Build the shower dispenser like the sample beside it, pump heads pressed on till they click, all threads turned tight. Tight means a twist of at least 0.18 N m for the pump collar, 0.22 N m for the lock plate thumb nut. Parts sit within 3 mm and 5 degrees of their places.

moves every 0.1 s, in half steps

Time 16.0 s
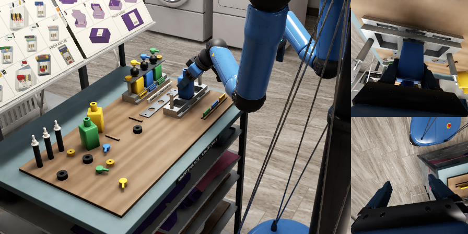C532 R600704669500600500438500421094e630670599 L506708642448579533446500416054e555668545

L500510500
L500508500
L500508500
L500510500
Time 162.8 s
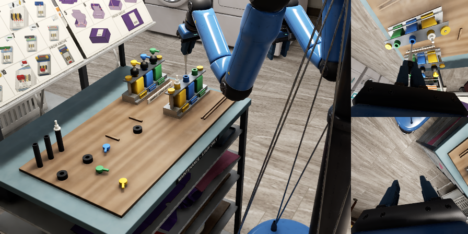C532 R601693667494599515408500461053e634669592 L509673641480590540411500454012e546664556

hold
L499498497
hold
hold
hold
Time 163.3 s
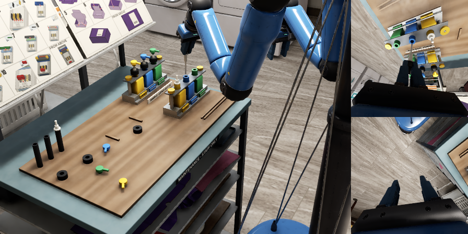C532 R601693667494599515408500461053e634669592 L509672641480590540411500454012e546664556

L503520499
L501542498
L501550498
L500548500
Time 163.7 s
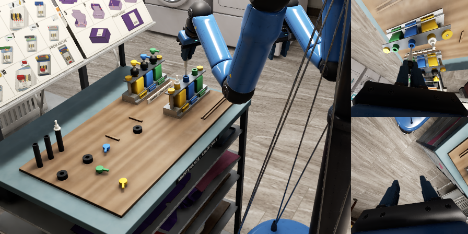C532 R601693667494599515408500461053e634669592 L509680641480590539411500454012e548665553

L500550500
L500548500
L500548500
L500544500
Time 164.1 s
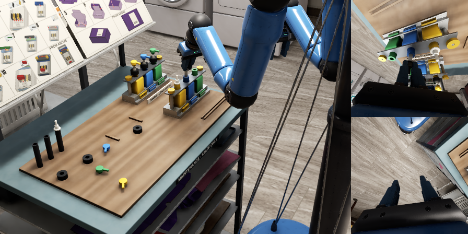C532 R601693667494599515408500461053e634669592 L509691641480590539411500454012e550666549

L501534498
L501524498
hold
L500502500
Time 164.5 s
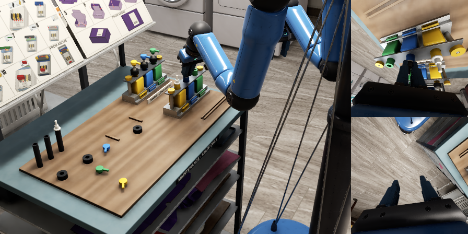C532 R601693667494599515408500461053e634668592 L509696641479589540411500454012e550667547

hold
hold
L500502500498500499512
hold
hold
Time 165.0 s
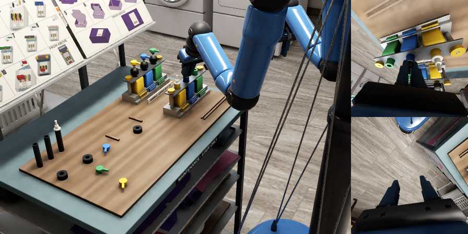C532 R601693667494599515408500461053e634669592 L509696641479590540411500454012e550667547

hold
hold
hold
L500480500
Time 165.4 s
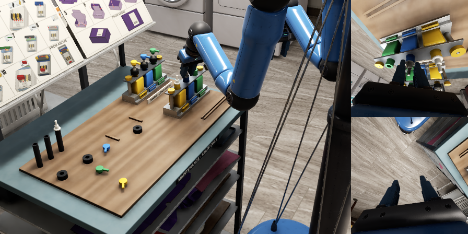C532 R601693667494599515408500461053e634669592 L509696641480590539411500454024e550667547

L498448499
L481430487500496500504
L452432467500492500500
L424450449500490500500
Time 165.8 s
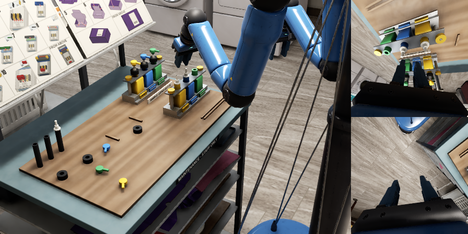C532 R602693667494599515408500461053e634669592 L502682636478590539413500451026e548666550

L407476437498488499500
L399494430498486499500
L397500430498486499500
L399502430498486499500
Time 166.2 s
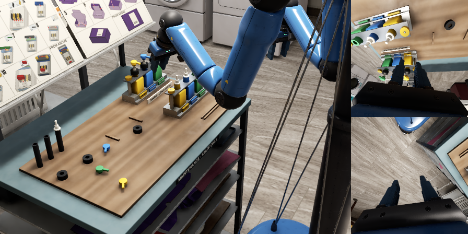C532 R601693667494599515408500461053e634669592 L480681621475590535418500442028e541666547

L401502431500486500500
L399504430500486500500
L399504430497486501500
L399506430497486501500
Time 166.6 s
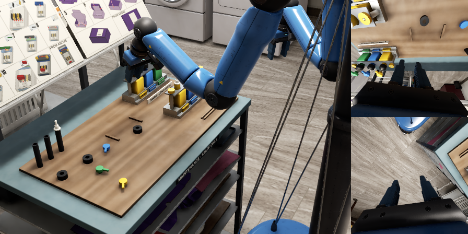C532 R601693667494599515408500461053e634669592 L460681608473590533424500435028e533664545

L401506431500486500500
L401508431500486500500
L398508432499486502500
L399508430499486502500
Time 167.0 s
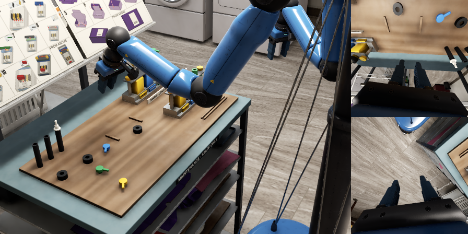C532 R601693667494599515408500461053e634669592 L435683591469590529432500427028e522660542

L401510431499486502500
L400510433499484502500
L400512433499484502500
L400516433499486502500
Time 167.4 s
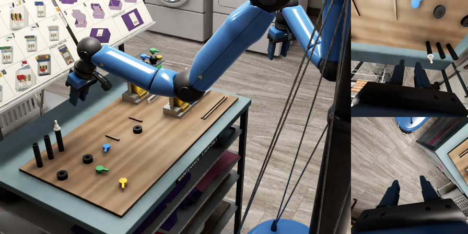C532 R601693667494599515408500461053e634669592 L413686575466590525441500419028e510654539

L402520433501488503500
L421528446501490503500
L454536468499492502500
L481532487
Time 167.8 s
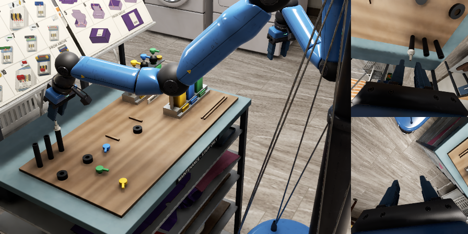C532 R601693667494599515408500461053e634669592 L399693565464590523446500416028e499646536

L496514499
hold
hold
hold
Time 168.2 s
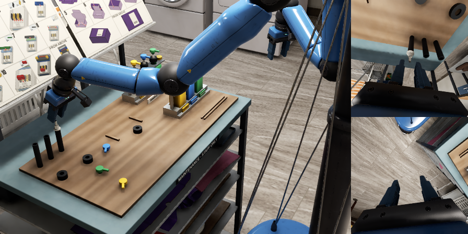C532 R601693667494599515408500461053e634669592 L399694565463590523446500416028e499646536

hold
L497524501
L499544502
L499544502
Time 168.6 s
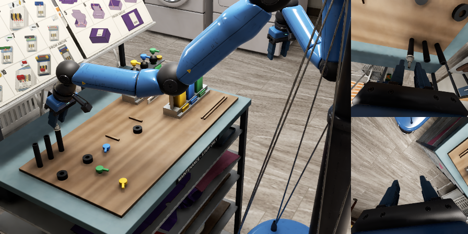C532 R601693667494599515408500461053e634669592 L398700566463590523446500416028e498646536

L500532500
L500514500
hold
hold
L502500501501500498480
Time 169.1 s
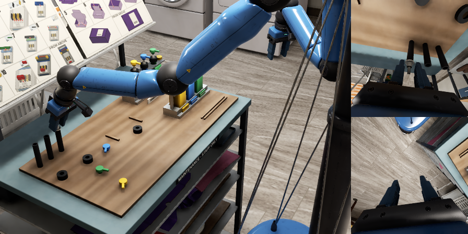C532 R601693667494599515408500461053e634669592 L398703566463590523446500416028e498646536

hold
L500500500500500500500
hold
L501500498
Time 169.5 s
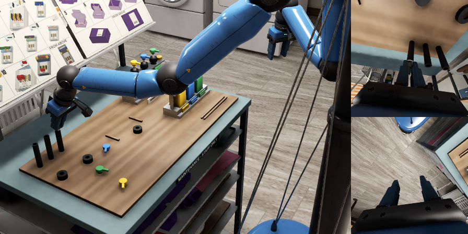C532 R601693667494599515408500461053e634669592 L398703566463590523446500416012e498645536

hold
hold
L500500500500500500496
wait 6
L500466500
L500428500
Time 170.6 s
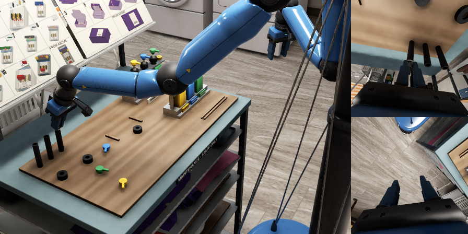C532 R601693667494599515408500461053e634669592 L398701566463590523446500416012e498646536

L500398500
L507388504
L530398523498508499500
L557420544499516497500
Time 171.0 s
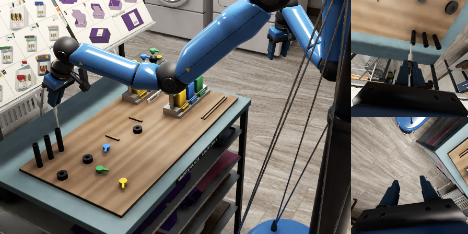C532 R601693667494599515408500461053e634669592 L401678567464590524444499417012e498645537

L581450561497520497500
L594474572497524497500
L600486578497526495500
L602488579497526495500
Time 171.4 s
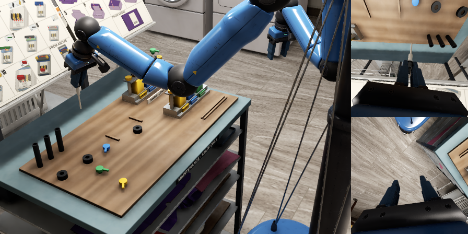C532 R601693667494599515408500461053e634669592 L420671582470591527431499427012e506651542

L603490577497526497500
L601490576499526497500
L601490576499526497500
L603492577499526496500
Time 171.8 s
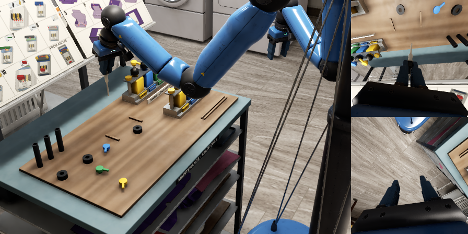C532 R601693667494599515408501461053e634669592 L442668598476592531419499441012e516656548

L602492579501526496500
L600492578501526498500
L601494576501526498500
L602494574503526499500
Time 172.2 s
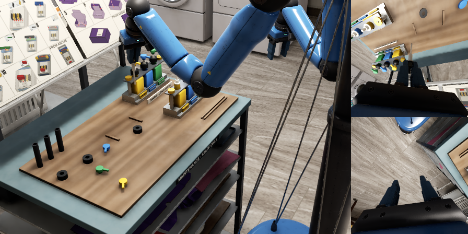C532 R601693667494599515408500461053e634669592 L464666615484593534409500458012e524658553

L600494574503526499500
L599494575503526499500
L599496575503526499500
L601498576504526499500
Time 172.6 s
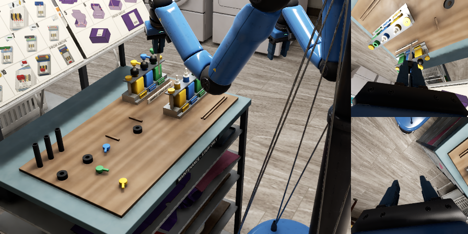C532 R601693667494599515408500461053e634669592 L486665631491592538403501477012e532659559

L601498576504526501500
L600500574504526501500
L598504573504526499500
L591512568506524500500
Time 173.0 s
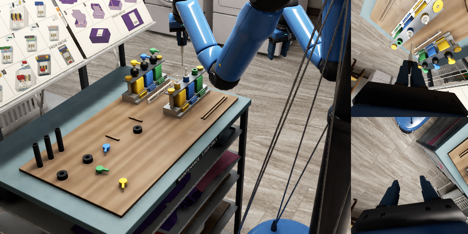C532 R601693667494599515408500461053e634669592 L508666648499591542400500496012e539658565

L564524547504516499500
L534534524502508501500
L512526508
L502514501
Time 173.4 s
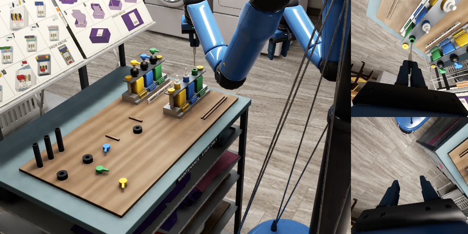C532 R601693667494599515408500461053e634669592 L518671655501590543400500504012e543659565

hold
L498500499
hold
hold
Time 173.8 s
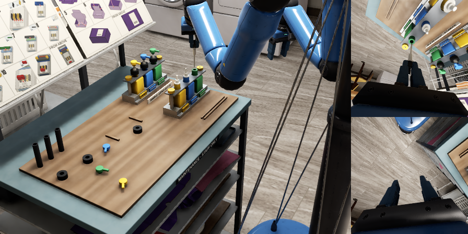C532 R601693667494599515408500461053e634669592 L518672655501590543400500504012e543659565

L500520500501500498500
L501542498
L499550497
L501550498502502501500
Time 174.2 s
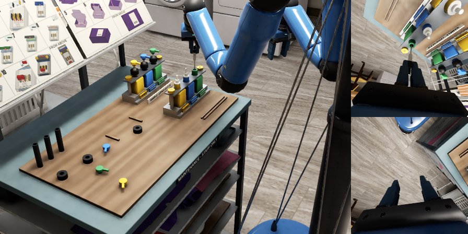C532 R601693667494599515408500461053e634669592 L518679655502590543400501504012e544661562

L500550500
L500550500500500500500
L500548500
L500544500
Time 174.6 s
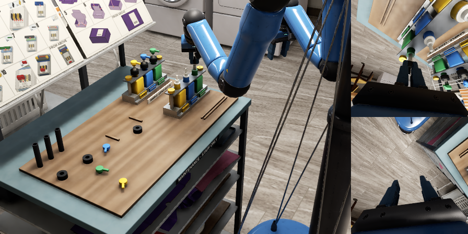C532 R601693667494599515408500461053e634669592 L518691655503590544400501505012e545662559

L501534498
L501522498
L500512500
hold
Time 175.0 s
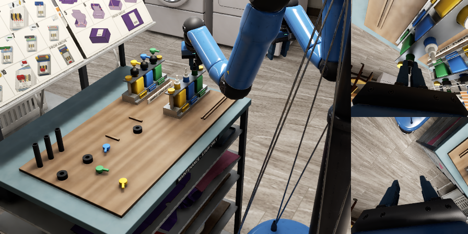C532 R601693667494599515408500461053e634669592 L518696655502590544400500505012e546663557

hold
L500500500
hold
hold
hold
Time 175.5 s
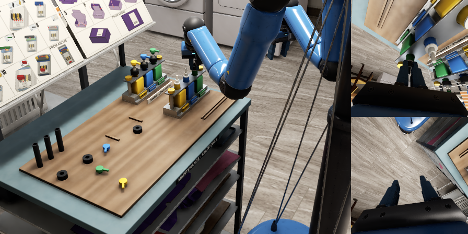C532 R601693667494599515408500461053e634669592 L518696654502590544400500505012e546663557

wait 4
L500500500500500500512
hold
hold
hold
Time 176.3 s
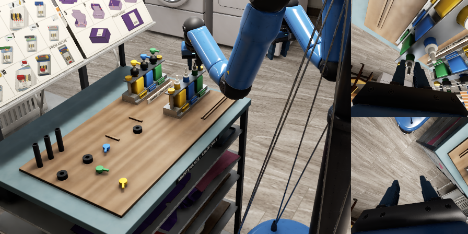C532 R601693667494599515408500461053e634669592 L518696654502590544400500505024e546663557

L500492500
L500462500500498500500
L494434494499492496526
L479426474494468485500
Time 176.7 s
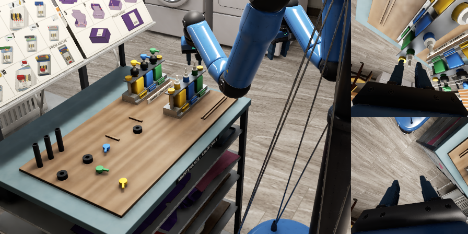C532 R601693667494599515408500461053e634669592 L517688654502590544400502502038e545662559

L460434455489442475500
L450454443486426468500
L445476437484418465500
L443490437486414468500
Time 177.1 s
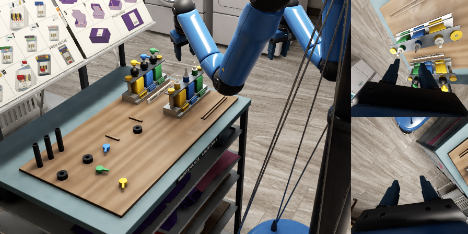C532 R601693667494599515408500461053e634669592 L507678642502593536415521451050e540661560

L443498437485412470500
L445508437486412472500
L445520437486412474500
L446536435485412476500
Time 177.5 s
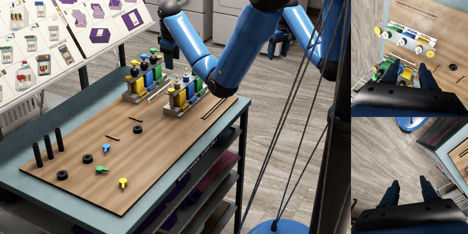C532 R601693667494599515408500461053e634669592 L495680629501596527469526408050e536661556

L444550435484410480500
L443556437485410482500
L445558437486410485500
L445562437487410487500
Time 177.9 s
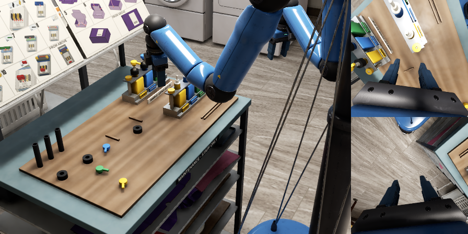C532 R601693667494599515408500461053e634669592 L482692615501599516538515409050e534662551

L445564437487410489500
L446566435486408491500
L446568435485408493500
L447570438487412496500
